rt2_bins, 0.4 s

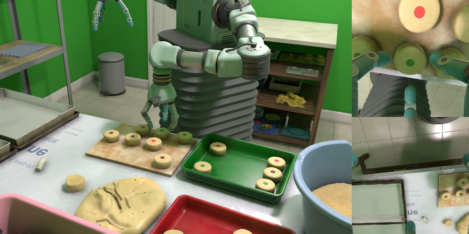R 449 -55 334, 0 0 -100, 0 100 0, 142, tips 0 -82 147, 71 41 147, -71 41 147. L 425 313 67, 0 0 -100, 98 -21 0, 61, tips 0 38 147, 33 -19 147, -33 -19 147. Base. Camera 963 1281 649, -47 -76 -45, -86 52 2

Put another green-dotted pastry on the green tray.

0 128 128 128 128 128 128 0 128 128 128 128 128 128 128 128 128 128 128 105 128 128 128 150 128 126 128 127 129 128 129 128 128 128 128 128
